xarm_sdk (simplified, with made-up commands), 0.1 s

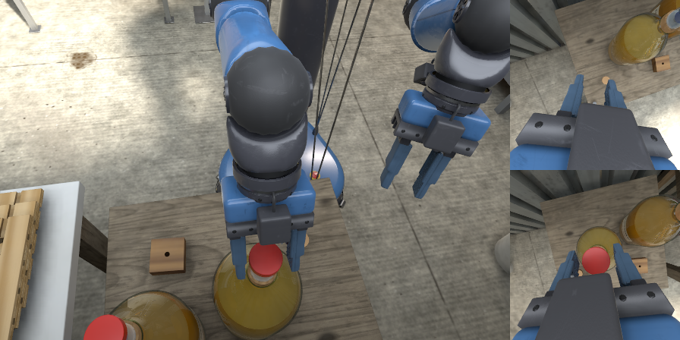R 682 -132 406, 43 7 -90, 18 -98 1, 58. L 565 64 417, 42 -12 -90, -29 -96 0, 37. Base. Camera 788 -164 818, -50 3 -87, -2 100 5
right.set_servo_cartesian([682.3, -132.2, 406.1, 179.5, -25.9, 10.5])
right.set_gripper_position(521)
left.set_servo_cartesian([564.7, 64.2, 416.7, -179.8, -25.7, -17.1])
left.set_gripper_position(333)
base.move(0.0, 0.0, 0.0)

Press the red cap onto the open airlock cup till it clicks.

right.set_servo_cartesian([682.3, -132.2, 405.9, 179.5, -25.9, 10.5])
base.move(-0.1, 0.1, 0.0)
